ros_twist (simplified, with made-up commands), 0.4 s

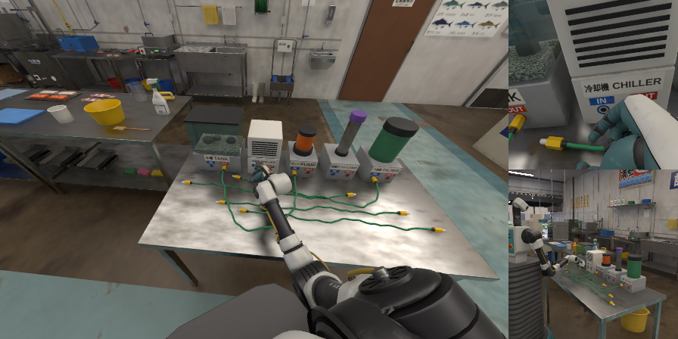R 599 -257 68, 51 51 -70, 71 -70 1, 15, tips 15 26 124, 15 68 126, 6 44 74, -10 40 66, -22 39 59. Base. Head -24 42. Camera 86 -32 659, 65 -30 -69, -41 -91 2

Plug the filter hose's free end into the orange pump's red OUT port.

twist: {linear: {x: -0.001, y: -0.003, z: 0.000}, angular: {x: 0.00, y: 0.00, z: 0.00}}
gripper: {position: 0.014}
thumb: {thumb_x: 0.000, thumb_y: 0.000, thumb_z: 0.000}
index: {index_x: 0.000, index_y: 0.000, index_z: 0.000}
middle: {middle_x: 0.000, middle_y: 0.000, middle_z: 0.000}
ring: {ring_x: 0.000, ring_y: 0.000, ring_z: 0.000}
little: {little_x: 0.000, little_y: 0.000, little_z: 0.000}
cmd_vel: {linear: {x: 0.019, y: 0.043}, angular: {z: 0.021}}
head: {pan: 0.00, tilt: 0.00}
